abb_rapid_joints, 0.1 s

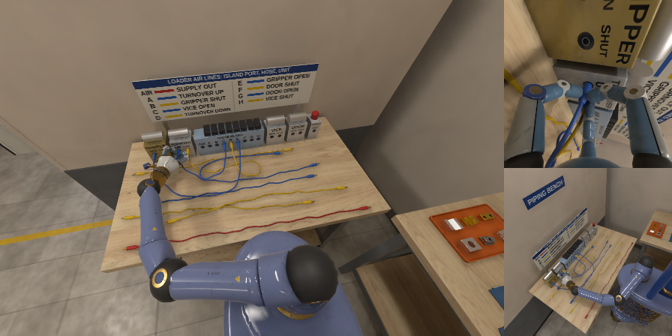R joints -84 106 -92 73 42 32 96, 666 342 65, 91 -30 -28, 9 -51 86, 11, tips 0 -17 133, 7 4 128, -13 9 134. Torso joints 543. Base. Head -12 52. Camera 13 136 710, 60 -13 -79, -21 -98 0
MoveAbsJ [-84.3,106.0,-91.9,72.6,41.9,32.1,96.0], vmax, fine, tool0;
g_MoveTo 11.5;
Set_thumb [0.0,-17.4,133.3];
Set_index [7.4,3.8,128.4];
Set_middle [-12.6,9.0,133.9];
Set_torso [542.8];
Set_base [0.0,0.0,0.0];
Set_head [-12.0,51.9];

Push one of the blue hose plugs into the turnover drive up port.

MoveAbsJ [-84.3,106.0,-91.9,72.7,41.9,32.1,95.9], vmax, fine, tool0;
g_MoveTo 23.0;
Set_thumb [0.0,-21.4,132.7];
Set_index [14.9,8.3,130.4];
Set_middle [-18.1,11.0,132.8];
Set_base [0.1,0.0,0.0];
